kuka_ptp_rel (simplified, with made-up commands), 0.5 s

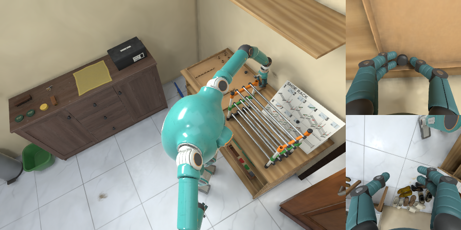R joints 51 86 -118 124 13 -34 26, 124 -393 636, -1 2 -100, 34 94 2, 59, tips 0 -39 145, 12 37 146, -12 37 146. L joints 62 94 -111 62 -35 43 86, 291 706 747, 3 -3 -100, -65 76 -4, 28, tips 0 23 145, 12 -22 147, -12 -22 146. Torso joints 463. Base. Camera 216 -532 2115, -31 45 -84, 92 37 -14

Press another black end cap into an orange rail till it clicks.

R: PTP_REL {A1 0.02, A2 0.00, A3 0.00, A4 0.04, A5 0.01, A6 -0.05, A7 0.00}
R: GRIP(59.7)
L: PTP_REL {A1 -0.21, A2 -0.19, A3 0.07, A4 -0.22, A5 0.21, A6 -0.03, A7 -0.17}
L: GRIP(2.8)
L: SET_thumb({thumb_x 0.0, thumb_y -7.5, thumb_z -1.6})
L: SET_index({index_x 0.0, index_y 6.3, index_z -1.1})
L: SET_middle({middle_x 0.0, middle_y 5.2, middle_z -0.8})
